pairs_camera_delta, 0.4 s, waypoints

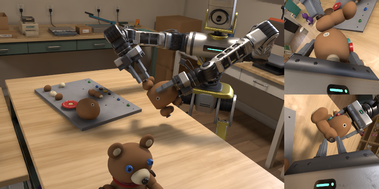R 2 -67 1174, 55 81 18, 79 -45 -42, 29. L 84 1 1186, -88 46 14, 32 34 88, 98. Base. Camera 625, 8 -91 -40

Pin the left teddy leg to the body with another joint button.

R: position x=-30 y=-26 z=+14 rotation rx=+4.3 ry=+5.5 rz=+3.6 | L: position x=+0 y=-1 z=+0 rotation rx=+0.0 ry=-0.1 rz=+0.2 grip=-10 | base forward=+0 left=+0 turn_left=+0.0
